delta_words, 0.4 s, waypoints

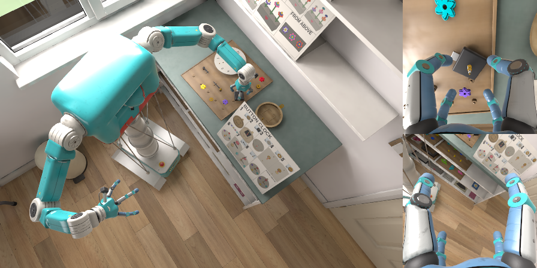R -288 1149 113, 55 66 51, 54 18 -82, 126, tips 0 -73 123, 72 0 123, 0 72 123, -72 0 123. L 244 1457 746, 0 100 -1, 98 0 -22, 73, tips 0 43 123, 43 0 123, 0 -43 123, -43 0 123. Base. Camera 2346, 1 95 32, 100 -1 0

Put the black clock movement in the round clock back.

R right 0r500500500 L down 46 tipaway 0 open 1t500500500i501500500m500499500r499500500 B500500500
